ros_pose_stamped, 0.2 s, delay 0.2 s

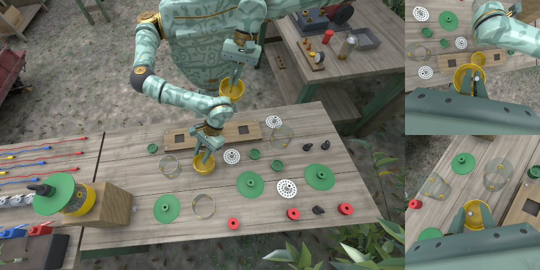R 612 -95 934, 37 -45 -82, -77 -64 1, 34. L 434 57 1119, 30 -28 -91, -34 -92 17, 7. Base. Camera 905 -29 1581, -51 -7 -86, 8 99 -12
right_pose: {position: {x: 0.6123, y: -0.0947, z: 0.9345}, orientation: {x: 0.864, y: -0.402, z: 0.274, w: 0.131}}
right_gripper: {position: 0.0338}
left_pose: {position: {x: 0.4340, y: 0.0570, z: 1.1192}, orientation: {x: 0.965, y: -0.156, z: 0.176, w: 0.116}}
left_gripper: {position: 0.0068}
base: {forward: 0.0000, left: 0.0000, turn_left: 0.000}

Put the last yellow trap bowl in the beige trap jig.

right_pose: {position: {x: 0.6124, y: -0.0946, z: 0.9220}, orientation: {x: 0.865, y: -0.402, z: 0.272, w: 0.127}}
right_gripper: {position: 0.0000}
left_pose: {position: {x: 0.4207, y: 0.0208, z: 1.0513}, orientation: {x: 0.947, y: -0.171, z: 0.260, w: 0.074}}
left_gripper: {position: 0.0000}
base: {forward: 0.0000, left: 0.0001, turn_left: 0.000}
